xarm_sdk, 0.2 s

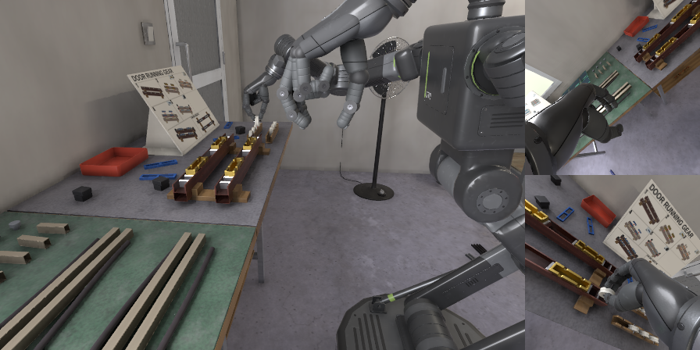R 544 -208 977, -1 -1 -100, 100 -2 -1, 7, tips 15 35 124, 24 57 126, 6 58 125, -10 42 56, -21 41 51. L 350 400 1105, 0 -1 -100, -98 18 0, 33, tips 15 -23 124, 24 -71 125, 6 -71 125, -10 -40 66, -22 -39 60. Base. Camera 364 809 1196, 15 -91 -38, -99 -15 -3
right.set_servo_cartesian([544.0, -208.4, 976.5, -179.7, 0.3, 88.9])
right.set_gripper_position(62)
right.move_thumb(14.9, 35.3, 124.3)
right.move_index(24.3, 56.9, 125.7)
right.move_middle(6.3, 57.8, 125.2)
right.move_ring(-10.2, 41.6, 56.4)
right.move_little(-21.5, 40.5, 51.4)
left.set_servo_cartesian([350.2, 399.9, 1105.3, -179.7, -0.4, -100.2])
left.set_gripper_position(296)
left.move_thumb(15.1, -22.6, 124.2)
left.move_index(24.1, -71.2, 125.4)
left.move_middle(6.2, -70.9, 125.1)
left.move_ring(-10.2, -39.9, 66.0)
left.move_little(-21.7, -38.7, 59.7)
base.move(0.0, 0.0, 0.0)

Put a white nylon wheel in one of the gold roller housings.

right.set_servo_cartesian([552.7, -164.3, 973.7, -179.8, 0.3, 88.9])
right.set_gripper_position(0)
right.move_thumb(16.8, 50.3, 118.8)
right.move_index(22.2, 48.9, 122.8)
right.move_middle(6.1, 49.9, 121.7)
right.move_ring(-10.3, 42.7, 55.8)
right.move_little(-21.2, 41.0, 51.0)
left.set_servo_cartesian([350.3, 400.3, 1105.2, -179.6, -0.4, -100.1])
left.set_gripper_position(298)
left.move_thumb(14.9, -22.0, 124.3)
left.move_index(24.1, -71.1, 125.4)
left.move_middle(6.3, -71.6, 125.3)
left.move_ring(-10.3, -39.9, 66.0)
left.move_little(-21.4, -38.6, 59.7)
base.move(-0.1, 0.1, 0.0)
